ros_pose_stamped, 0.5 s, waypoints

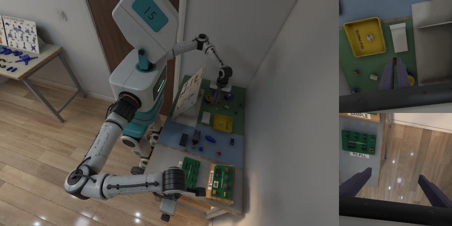R 358 -483 263, 0 0 -100, 0 -100 0, 128. L 473 221 142, 0 1 -100, -100 1 0, 8. Base. Camera 368 -598 971, -16 59 -79, 95 30 3
right_pose: {position: {x: 0.3579, y: -0.4828, z: 0.2633}, orientation: {x: 1.000, y: 0.000, z: 0.000, w: 0.001}}
right_gripper: {position: 0.1280}
left_pose: {position: {x: 0.4733, y: 0.2213, z: 0.1425}, orientation: {x: -0.703, y: 0.711, z: 0.002, w: 0.003}}
left_gripper: {position: 0.0083}
base: {forward: 0.0000, left: 0.0000, turn_left: 0.000}

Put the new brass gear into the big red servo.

right_pose: {position: {x: 0.3580, y: -0.4829, z: 0.2632}, orientation: {x: 1.000, y: 0.000, z: 0.000, w: 0.000}}
left_pose: {position: {x: 0.4472, y: 0.0315, z: 0.1355}, orientation: {x: -0.703, y: 0.711, z: -0.002, w: 0.001}}
left_gripper: {position: 0.0003}
